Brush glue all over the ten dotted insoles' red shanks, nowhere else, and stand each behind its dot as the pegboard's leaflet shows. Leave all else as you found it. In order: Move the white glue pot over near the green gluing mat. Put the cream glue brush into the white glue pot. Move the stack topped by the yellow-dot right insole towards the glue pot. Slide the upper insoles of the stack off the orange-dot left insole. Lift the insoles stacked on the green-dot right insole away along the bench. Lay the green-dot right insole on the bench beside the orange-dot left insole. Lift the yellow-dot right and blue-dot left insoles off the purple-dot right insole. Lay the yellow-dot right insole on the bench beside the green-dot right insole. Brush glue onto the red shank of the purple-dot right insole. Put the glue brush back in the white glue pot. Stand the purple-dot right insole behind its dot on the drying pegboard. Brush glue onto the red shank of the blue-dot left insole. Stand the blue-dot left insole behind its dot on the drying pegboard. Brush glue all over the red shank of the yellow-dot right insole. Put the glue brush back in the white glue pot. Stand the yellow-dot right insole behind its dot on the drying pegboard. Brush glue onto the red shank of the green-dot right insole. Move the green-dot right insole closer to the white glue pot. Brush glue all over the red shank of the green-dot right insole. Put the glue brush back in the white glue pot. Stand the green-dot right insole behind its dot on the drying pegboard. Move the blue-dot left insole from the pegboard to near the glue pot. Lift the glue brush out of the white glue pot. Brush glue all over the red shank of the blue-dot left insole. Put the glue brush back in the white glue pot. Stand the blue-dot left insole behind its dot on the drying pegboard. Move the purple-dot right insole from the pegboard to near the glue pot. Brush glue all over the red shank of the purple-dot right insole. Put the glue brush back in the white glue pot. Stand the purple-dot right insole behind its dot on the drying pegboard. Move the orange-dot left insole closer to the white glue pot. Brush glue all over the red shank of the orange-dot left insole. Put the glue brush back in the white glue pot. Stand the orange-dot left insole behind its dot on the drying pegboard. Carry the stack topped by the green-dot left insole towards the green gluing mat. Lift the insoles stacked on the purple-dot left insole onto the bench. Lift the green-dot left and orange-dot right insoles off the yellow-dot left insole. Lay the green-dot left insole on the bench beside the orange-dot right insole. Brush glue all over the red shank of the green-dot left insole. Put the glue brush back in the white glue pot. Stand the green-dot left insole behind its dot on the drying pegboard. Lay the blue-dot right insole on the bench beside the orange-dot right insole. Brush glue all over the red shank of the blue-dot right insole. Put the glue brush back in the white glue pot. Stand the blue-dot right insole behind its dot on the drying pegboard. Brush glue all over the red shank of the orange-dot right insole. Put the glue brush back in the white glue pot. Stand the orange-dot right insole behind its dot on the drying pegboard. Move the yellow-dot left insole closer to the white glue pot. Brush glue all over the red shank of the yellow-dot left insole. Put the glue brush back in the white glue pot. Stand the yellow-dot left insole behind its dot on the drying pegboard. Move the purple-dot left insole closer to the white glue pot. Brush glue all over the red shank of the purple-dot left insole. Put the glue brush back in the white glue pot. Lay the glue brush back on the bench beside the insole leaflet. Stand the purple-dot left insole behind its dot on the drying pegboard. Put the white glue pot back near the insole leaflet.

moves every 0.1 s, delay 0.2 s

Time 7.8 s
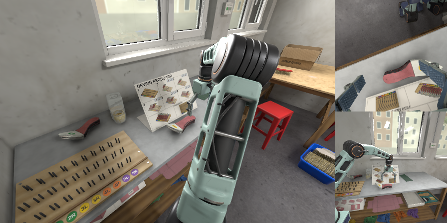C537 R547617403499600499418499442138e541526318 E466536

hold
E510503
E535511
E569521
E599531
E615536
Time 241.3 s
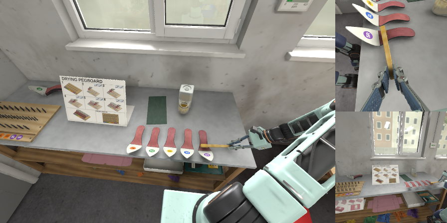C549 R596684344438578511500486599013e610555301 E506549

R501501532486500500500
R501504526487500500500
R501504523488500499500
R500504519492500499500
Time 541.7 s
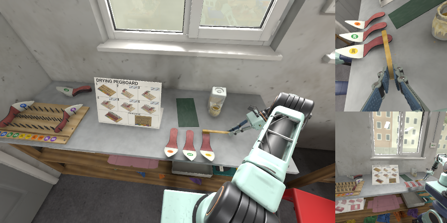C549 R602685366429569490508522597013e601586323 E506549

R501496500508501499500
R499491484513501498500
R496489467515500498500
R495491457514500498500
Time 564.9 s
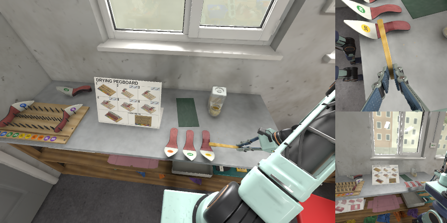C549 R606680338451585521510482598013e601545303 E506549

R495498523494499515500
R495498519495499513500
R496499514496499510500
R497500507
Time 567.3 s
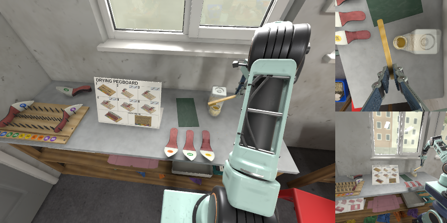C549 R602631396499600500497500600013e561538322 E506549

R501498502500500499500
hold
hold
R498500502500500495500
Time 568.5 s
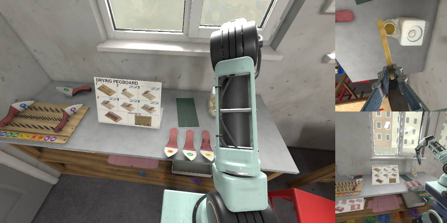C549 R600626405537593501496501600013e540540326 E506549

R495501508500500483500
R495505507500500485500
R495512506501500489500
R496519503
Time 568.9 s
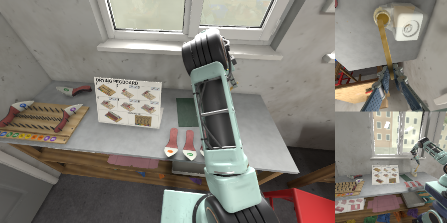C549 R598626409563578502496501600013e526546328 E506549

R497523500
R499524500500500503500
R500523500500500505500
R503521500500500506500
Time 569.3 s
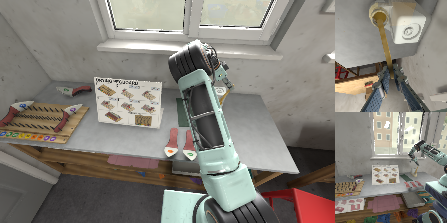C549 R596634410570571503496500600013e520553331 E506549

R503520500500500507500
R505517501500499508500
R506514501500499508500
R507511500500500508500
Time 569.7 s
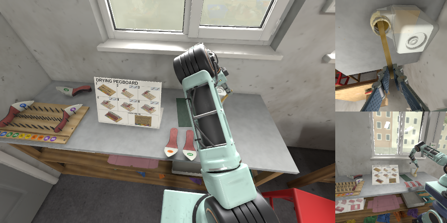C549 R597644410564577502496500600013e524555333 E506549

R508509500500500508500
R510509500500500508500
R510508500500500508500
R508507500500500507500
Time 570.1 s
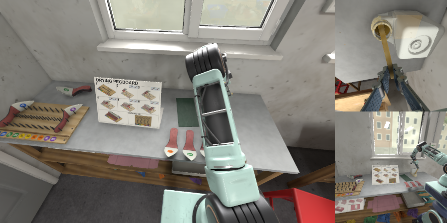C549 R600649411554584502496500600013e532554334 E506549

R506506500500500506500
hold
R501501500500500501519
hold
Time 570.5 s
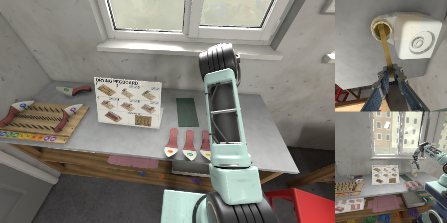C549 R603652411545589502496500600013e540555335 E506549

hold
hold
hold
hold
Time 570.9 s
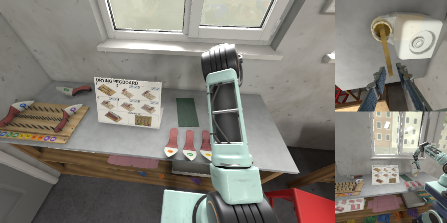C549 R604652411544590502496500600032e541555335 E506549

hold
hold
R500499500
R497494500
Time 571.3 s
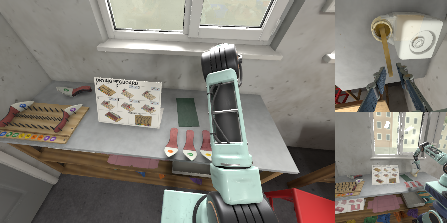C549 R604652411544590502496500600032e541555335 E506549

R494487500500500501514
R491479500500500506500
R491475500499500513500
R496477500499500521500
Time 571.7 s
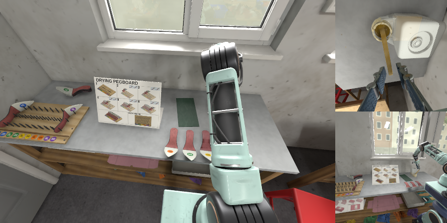C549 R602650411544590502496500600033e541553334 E506549

R500480501499500527500
R502482501500500529500
R501484501500500527500
R501488500500500521500
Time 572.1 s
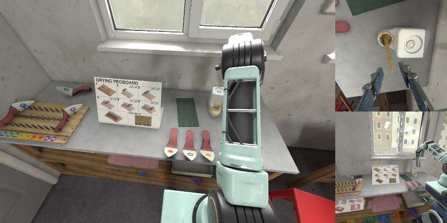C549 R600641411523597500496501600046e555550332 E506549

R501493500500500514500
R500497500500499507500
hold
hold
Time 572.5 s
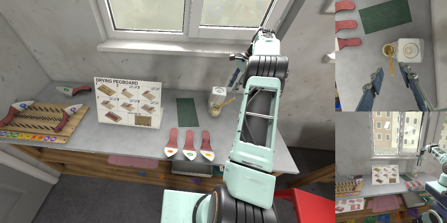C549 R600634412486599500496500600046e572560332 E506549

hold
hold
B500497500
B501491500
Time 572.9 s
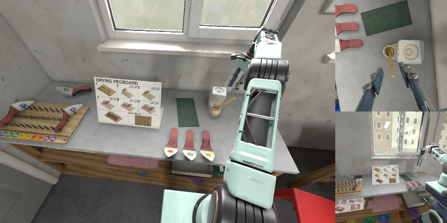C549 R600634412484599500495500600046e573561332 E506549

B501483500
B502478500
B502478500
B501484500
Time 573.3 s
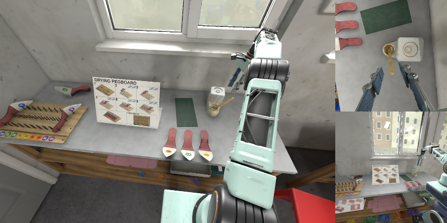C549 R600634412484599500495500600046e574561332 E506549

hold
hold
hold
hold
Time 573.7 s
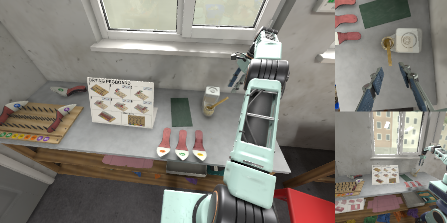C549 R600634412484599500495500600046e573561332 E506549

hold
hold
R499507499499503500490
R499516499498506500500
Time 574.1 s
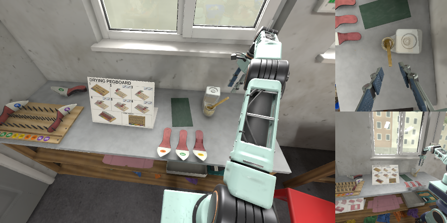C549 R600634412484599500495500600046e573561332 E506549

R499524499496508500500
R498528498496509500500
R497527498497507500500
R497523499498504500500
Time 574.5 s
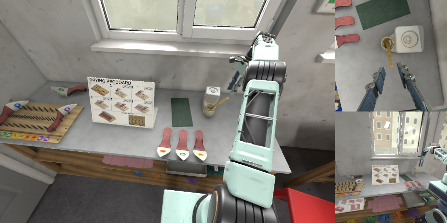C549 R600638411484599498501502600036e573564334 E506549

R497521499499502500500
R498519500
R497517499
R498514500
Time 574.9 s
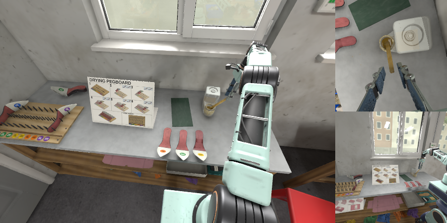C549 R598651410484599495510507599036e572568335 E506549

R499508500
R500502500
hold
hold
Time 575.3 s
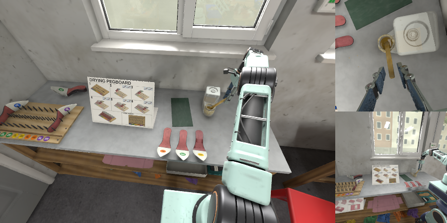C549 R597657410484599495510507599036e572569336 E506549

hold
R500500500500500500473
hold
hold
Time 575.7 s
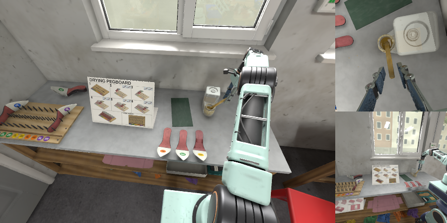C549 R597657410484599495510506599036e572569336 E506549

hold
hold
hold
hold
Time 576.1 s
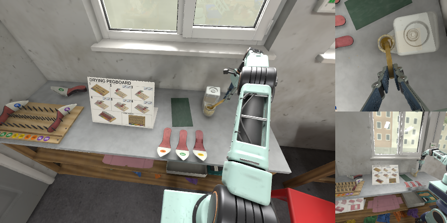C549 R597657410484599495510506599013e572569336 E506549

hold
R496496500501499497500
R493491500501498493500
R490487500501497490500
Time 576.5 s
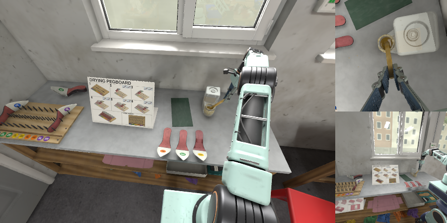C549 R597657410484599495510506599013e572569336 E506549

R489486500501497489500
R488486500502497488500
R489485500501497488500
R490483500501497489500
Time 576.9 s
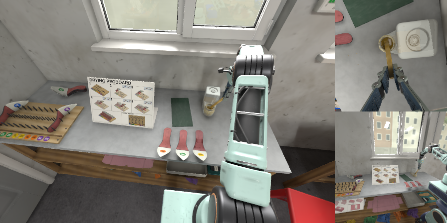C549 R593652410497600497507503600013e562557334 E506549

R492481501500498490500
R494477500500499491500
R495475500499500492500
R497480500499500494500
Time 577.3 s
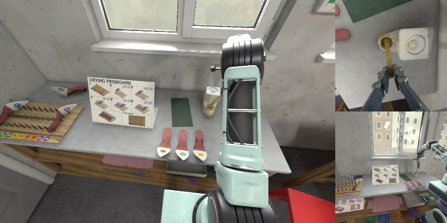C549 R589645410514599500503500600013e550548331 E506549

R498488500499500496500
R498494501500500498500
R499496500
R499497500500500499500
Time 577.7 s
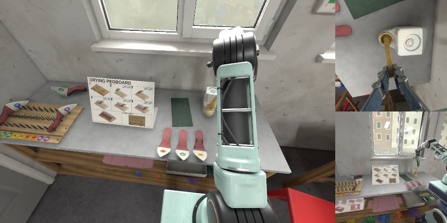C549 R588636410524597499503500600013e545545330 E506549

R499497500
R499498500500500499500
R499497500
R498497500500500499500
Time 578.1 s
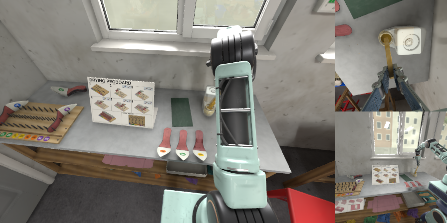C549 R587635410525597499503500600013e544545329 E506549

R498497500
R499498500
R499498500500500499500
R499497500
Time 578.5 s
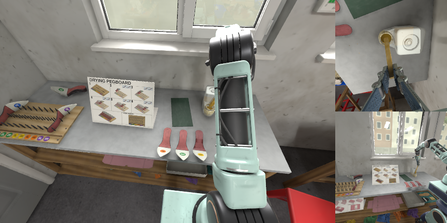C549 R586633410527596500503500600013e542544329 E506549

R498497500500500499500
R499497500
R499497500500500499500
R498497500
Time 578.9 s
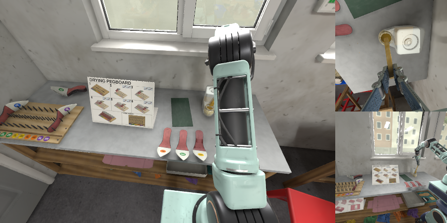C549 R586632410528596500503500600013e542543329 E506549

R498497500499500499500
R499497500
R499497500500500499500
R499497500
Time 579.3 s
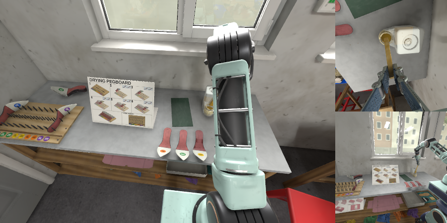C549 R585631410529596499503500600013e541543329 E506549

R499497500500500499500
R499497500
R498497500500501499500
R498495500
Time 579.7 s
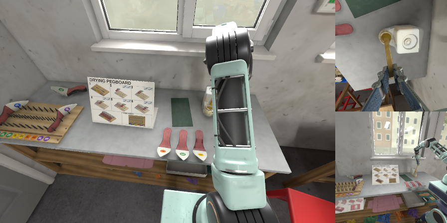C549 R585630410530595499503500600013e540543328 E506549

R499494499500500500500
R501496491501500505500
R502499482502500512500
R502506474502500516500
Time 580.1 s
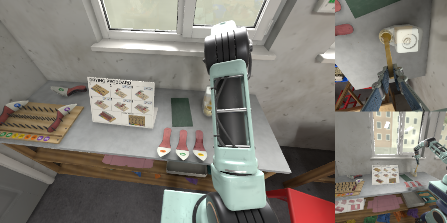C549 R584628410531595499503500600013e539542328 E506549

R502514472502501518500
R501519472502501519500
R502519471501501519500
R502520471501501519500
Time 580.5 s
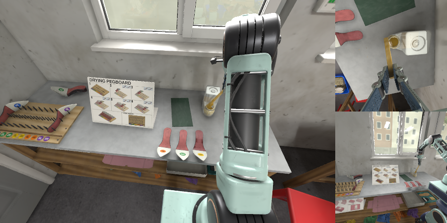C549 R585630400510599502504498600013e548533321 E506549

R502522471502501519500
R503524471502501519500
R503525470501500519500
R502527470501500519500
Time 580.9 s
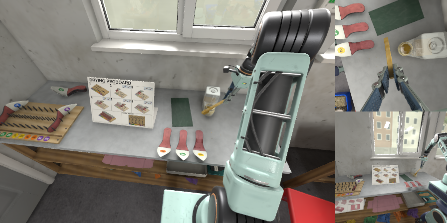C549 R586639387482598504507497600013e561531316 E506549

R502528472502501519500
R502529471502501519500
R502530470501501519500
R502532470501501519500
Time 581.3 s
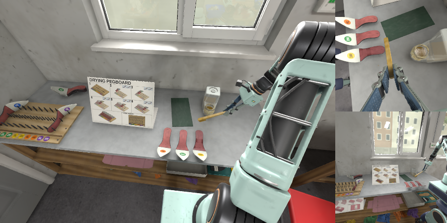C549 R587651374455589506509497600013e577535314 E506549

R503533472501500518500
R503535471501500518500
R502535472501501518500
R502529478501501514500
